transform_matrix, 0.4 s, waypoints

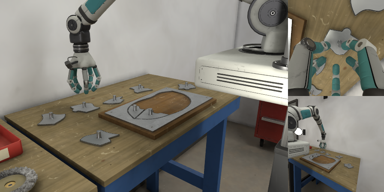R 663 233 92, -1 0 -100, 89 -45 -1, 49, tips 0 -33 147, 31 -10 147, 19 26 147, -19 26 147, -31 -10 147. Base. Camera -162 757 380, 65 -69 -32, -73 -68 -1
matrix: 0.451 0.893 -0.010 0.663 0.893 -0.451 0.000 0.233 -0.005 -0.008 -1.000 0.092; gripper: 0.049; thumb: 0.000 -0.033 0.147; index: 0.031 -0.010 0.147; middle: 0.019 0.026 0.147; ring: -0.019 0.026 0.147; little: -0.031 -0.010 0.147
base: 0.000 0.000 0.000

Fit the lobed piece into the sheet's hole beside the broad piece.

matrix: 0.450 0.893 -0.004 0.674 0.893 -0.450 0.002 0.237 0.000 -0.004 -1.000 0.092
